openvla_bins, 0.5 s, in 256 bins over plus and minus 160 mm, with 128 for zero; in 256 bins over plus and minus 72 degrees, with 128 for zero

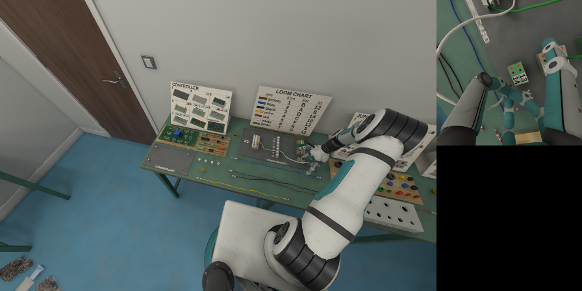R 534 99 961, -24 53 81, 97 17 18, 0, tips 0 -8 133, 89 -29 145, 4 4 131, -7 9 134, -90 -29 145. Base. Camera 1761, 0 -55 -83

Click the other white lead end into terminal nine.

133 112 94 127 142 140 1 128 128 128 128 128 128 128 128 128 128 128 128 128 128 128 128 128 128
